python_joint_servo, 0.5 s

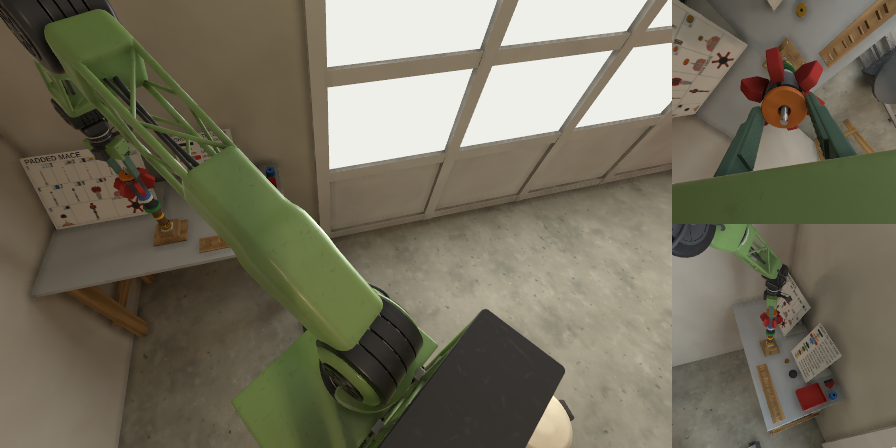R joints -6 56 79 0 45 -114, 1011 107 343, 0 0 -100, -86 -51 0, 55. Torso joints 873. Base. Camera -7 143 1066, 43 -42 -80, -70 -71 0
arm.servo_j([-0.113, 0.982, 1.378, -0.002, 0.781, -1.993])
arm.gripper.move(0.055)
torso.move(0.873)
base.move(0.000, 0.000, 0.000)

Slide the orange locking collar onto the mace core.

arm.servo_j([-0.113, 0.987, 1.379, -0.002, 0.775, -1.993])
arm.gripper.move(0.068)
